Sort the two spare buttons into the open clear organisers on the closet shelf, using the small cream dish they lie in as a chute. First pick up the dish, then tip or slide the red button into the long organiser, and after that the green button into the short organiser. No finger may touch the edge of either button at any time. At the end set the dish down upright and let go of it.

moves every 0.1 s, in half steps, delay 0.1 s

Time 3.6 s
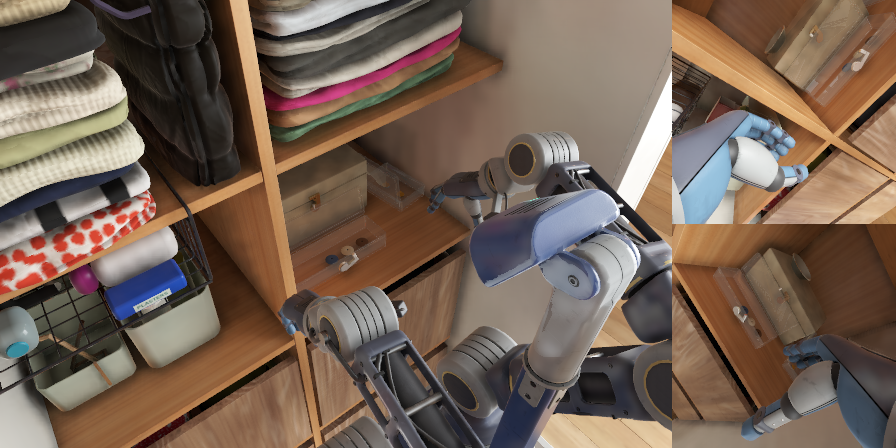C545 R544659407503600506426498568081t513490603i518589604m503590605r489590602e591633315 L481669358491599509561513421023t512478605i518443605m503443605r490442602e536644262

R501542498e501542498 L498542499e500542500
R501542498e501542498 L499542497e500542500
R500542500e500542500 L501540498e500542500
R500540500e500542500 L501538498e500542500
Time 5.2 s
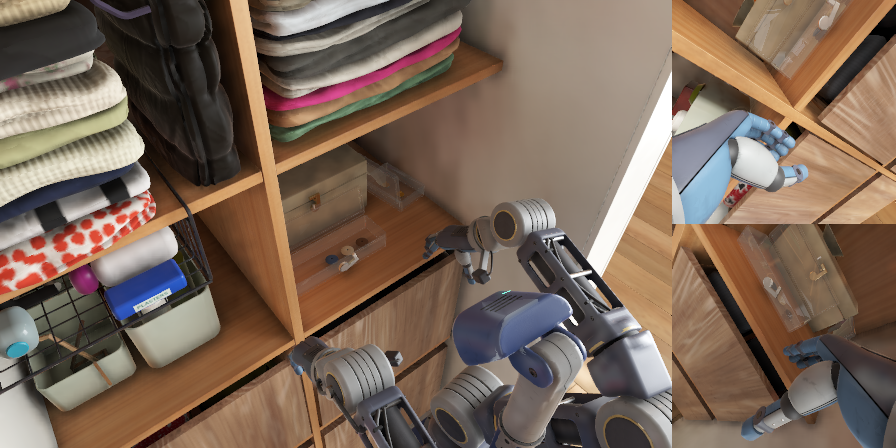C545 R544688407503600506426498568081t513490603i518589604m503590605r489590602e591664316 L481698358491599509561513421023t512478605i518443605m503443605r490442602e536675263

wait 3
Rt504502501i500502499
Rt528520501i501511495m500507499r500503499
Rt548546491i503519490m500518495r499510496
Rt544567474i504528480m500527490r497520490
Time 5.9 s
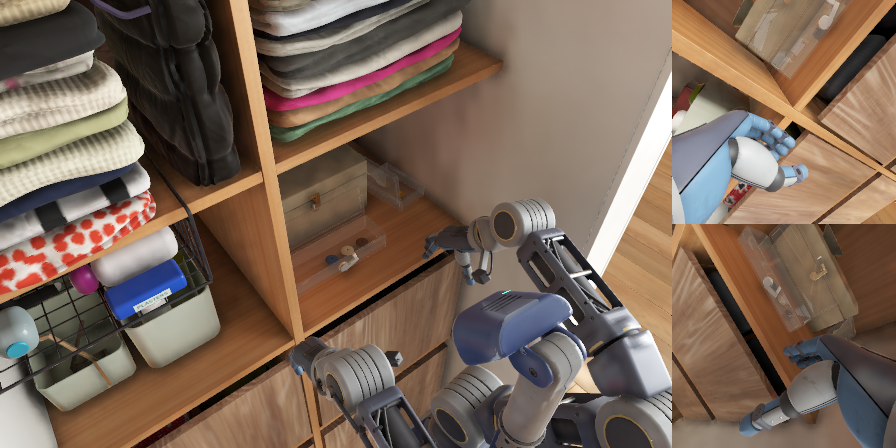C545 R544688407503600506426498568081t530500605i518594602m503594605r489592602e591664316 L481698358491599509561513421023t512478605i518443605m503443605r490442602e536675263

Rt513574461i503520484m500526487r497523486
Rt488556467i502512488m500520486
Ri501505495r498510492
Rt489512492i501501499m501503497
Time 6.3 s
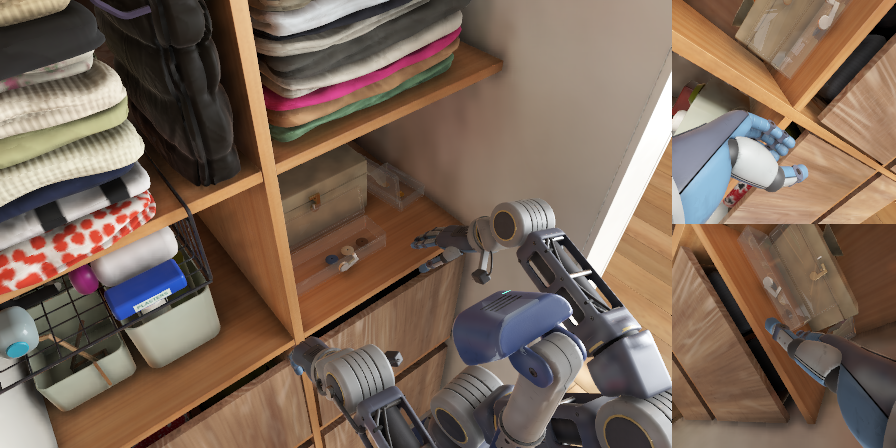C545 R544688407503600506426498568029t556579567i522617586m503625590r486616588e591664316 L481698358491599509561513421023t512478605i518443605m503443605r490442602e536675263

Rt495500503i501497503m501479514r500494505
Rt494491511i502488510m501432514r503454517
Rt487485514i502483513m501412480r505420496
Rt481483513i501479512m500435451r505427461
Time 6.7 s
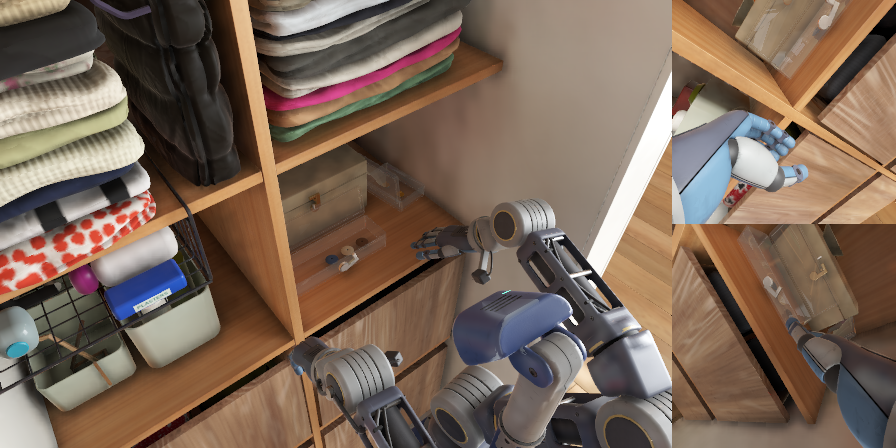C545 R544688407503600506426498568002t546580571i523610592m504579606r488589601e591664316 L481698358491599509561513421023t512478605i518443605m503443605r490442602e536675263

Rr500460451
Rt491495501r500491467
Ri500498501m500500493r501500490
Rt499499500r501501495
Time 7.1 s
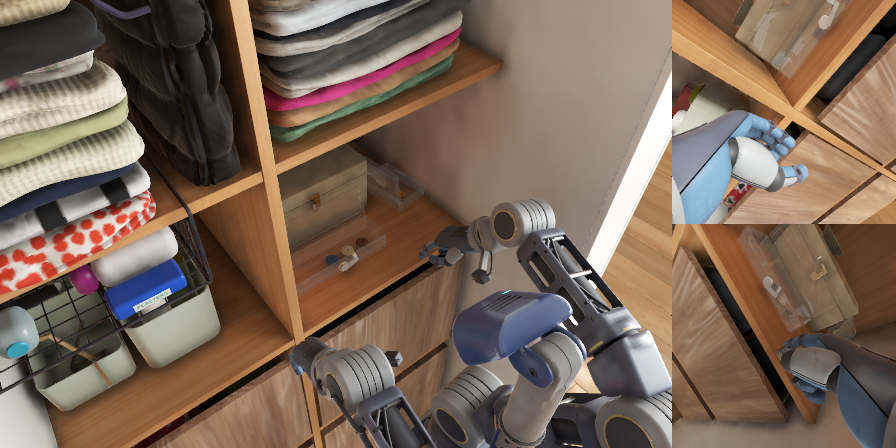C545 R544689407503600506426498568000t528567580i524593601m504534556r491531553e591664316 L481698358491599509561513421023t512478605i518443605m503443605r490442602e536675263

Rt500498500 L505498503500504500500
R502498497 L513496513497510501500
R503494495502498501500t500499500r500500499 L526490531495520504500
R503488495 L538484553496534507500
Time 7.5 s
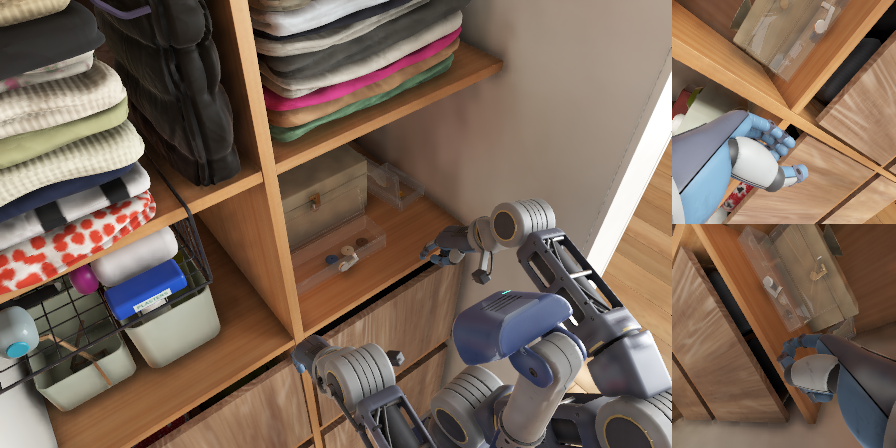C545 R544688407503600506426498568000t528565579i524593602m504534554r492532550e591664315 L483697360491599508556512418023t512479605i518443605m503443605r490442602e533672263

R505486496500498500500 L547476574498542508500e449454523
R506484494501496498500 L548470588502544508500e447446538
R504484493 L541464601508544507500
R504484493500498500500 L532460607511540504500
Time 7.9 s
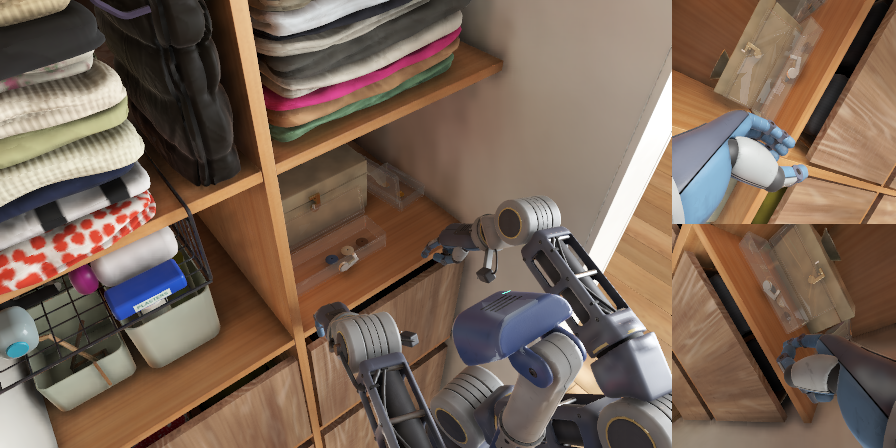C545 R545685406503600508425497566000t528565579i524593602m504534553r492532549e592665315 L493692378487599511528514405023t512479605i518443605m503443605r490442602e520661271

R503486495500498500500 L523456614511534502500
R503484495500496500500 L514452615507528500500
R500486496501496498500 L504450616503520499500
R499486495 L495450615500512500500
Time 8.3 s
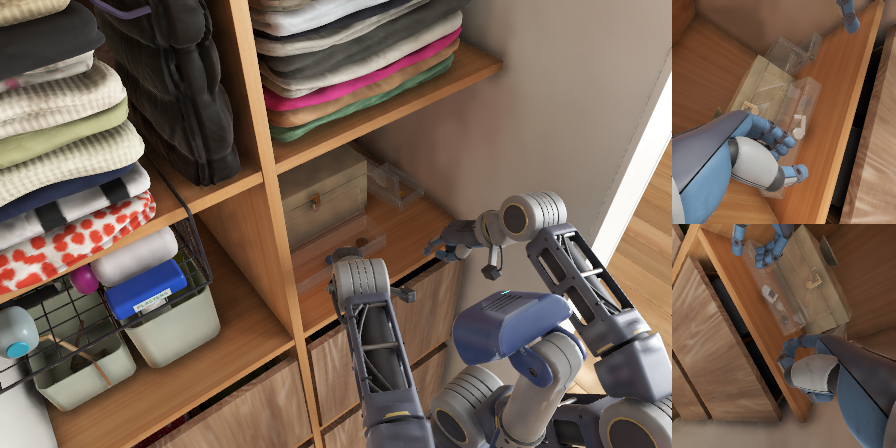C545 R546682405503600508423497564000t528565579i524593602m504534553r492532549e592665316 L497682403490598519504520402023t512479605i518443605m503443605r490442602e508648291

R498486496500498500500 L487448613
R497488498500496500500 L477446610504496500500
R497490498 L467448603511486502500
R495488497502496501500 L459450594514476504500
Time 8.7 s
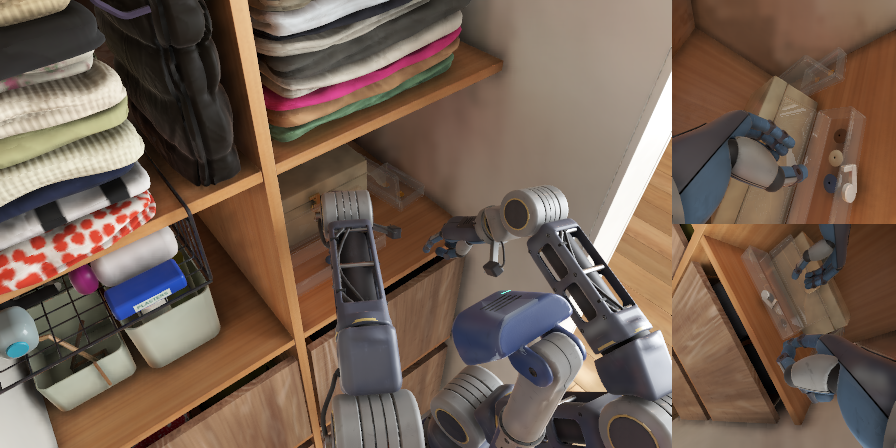C545 R545680404503600508422498562000t528565579i524593602m504534553r492532549e592664317 L493671428490597521503521402023t512479605i518443605m503443605r490442602e501643315

R494488499 L454454582518468506500
R494490499501498498500 L451458567522464506500
R494492499501498498500 L452464550522464506500
R494494499 L450470538521462508500
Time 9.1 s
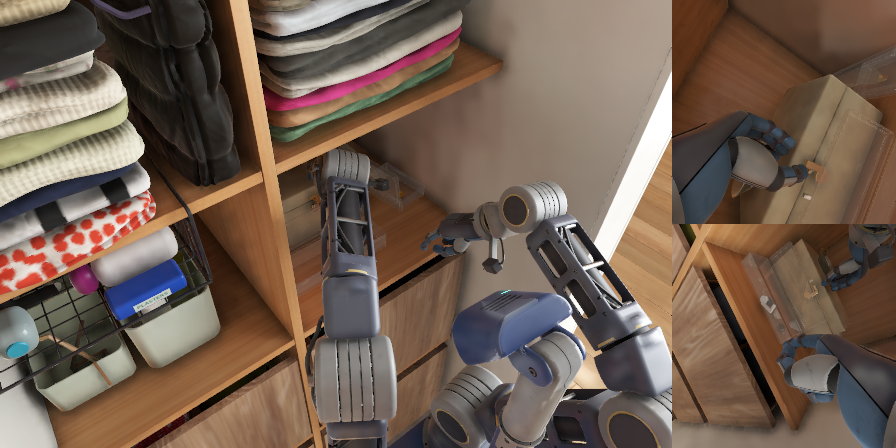C545 R544677404504600509421497561000t528565579i524593602m504534553r492532549e592663318 L483661445480593530525534409023t512479605i518443605m503443605r490442602e496644329

R492494498500498500500 L447474527521460508500
R491494499500498500500 L445478519524458507500
R493494500500498500500 L443480510524460507500
R496494500 L443482501521462508500
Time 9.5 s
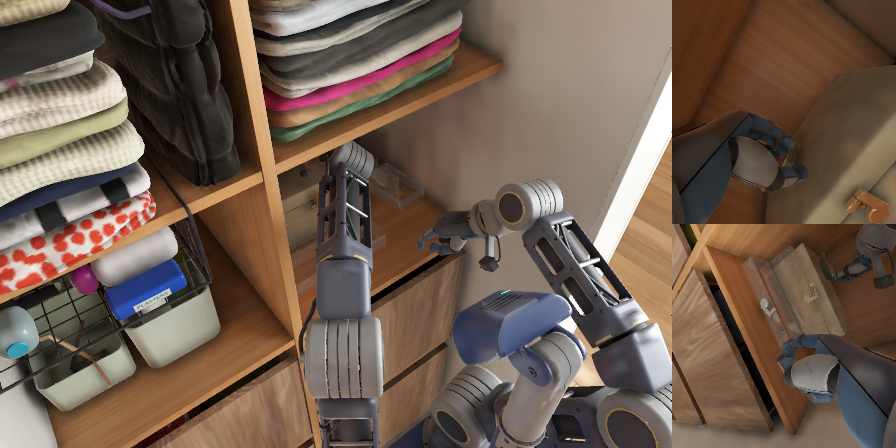C545 R542676405504599509420497560000t528565579i524593602m504534553r492532549e592662319 L470656451466587536548549427023t512479605i518443605m503443605r490442602e494645335

R497496498502498501500 L453486498518468506500
R497496498 L467492497514478504500
L481496496508486502500
L495498497
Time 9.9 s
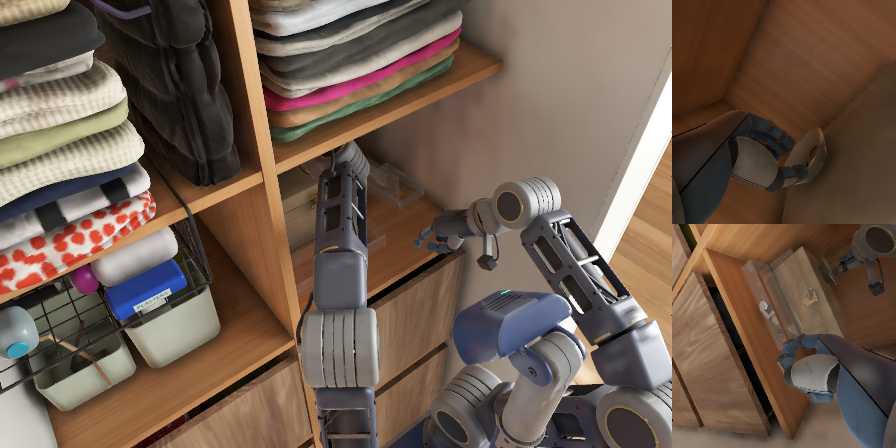C545 R541676405503599510419496559000t528565579i524593602m504534553r492532549e592662319 L461654451455581538559559445023t512479605i518443605m503443605r490442602e494645338

hold
hold
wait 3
R502498497 L500498496
hold
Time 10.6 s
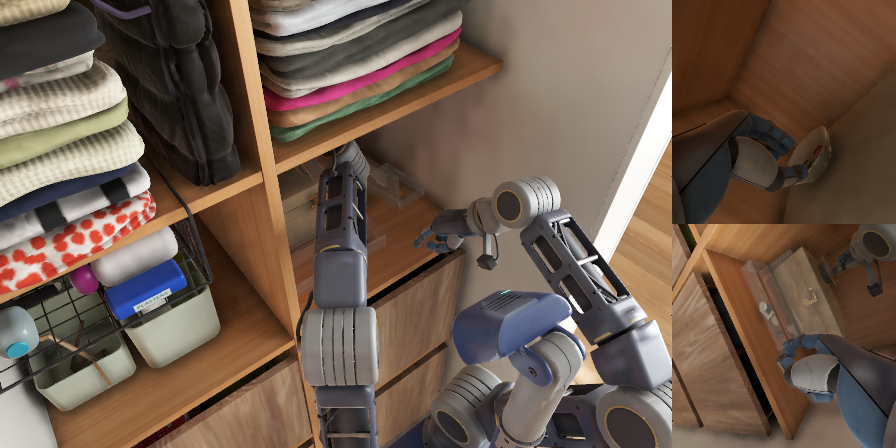C545 R541676405503599510419497559000t528565579i524593602m504534553r492532549e592662319 L461654451454581537560559446023t512479605i518443605m503443605r490442602e494645338

hold
hold
L499504502
L497512505
L491522507
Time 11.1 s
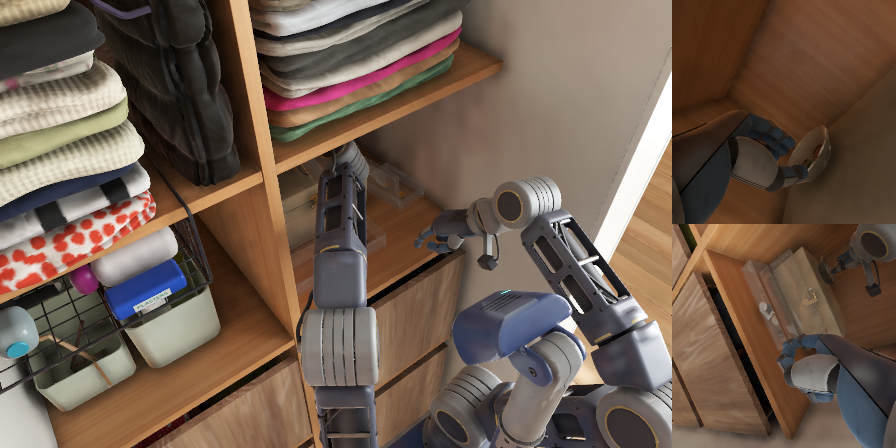C545 R541675405503599510419496559000t528565579i524593602m504534553r492532549e592662319 L460655452455581537560559446023t512479605i518443605m503443605r490442602e494645338

L488528509
L486528512
L487524511499502502500t500494500i500504500m500505500r500505500
L491518507
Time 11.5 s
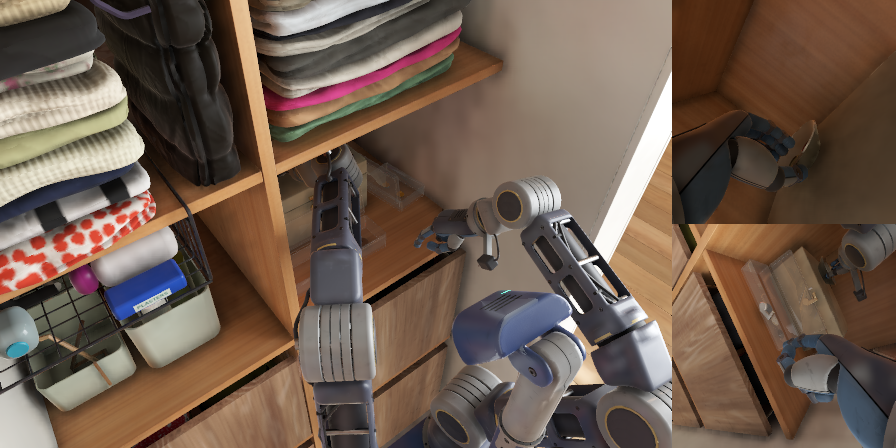C545 R541675405503599510419496559000t528565579i524593602m504534553r492532549e592662319 L457661454454581537559559445021t512478605i518444605m503444606r489443602e492646340

L496510502502500501500t500494500i500504500m500506500r500506500
L498504499504500505500t500495500i500504500m500506500r500506500
L502500497507500509500t500495500i500504500m500506500r500506500
L502500497510500511500t500495500i500504500m500506500r500506500
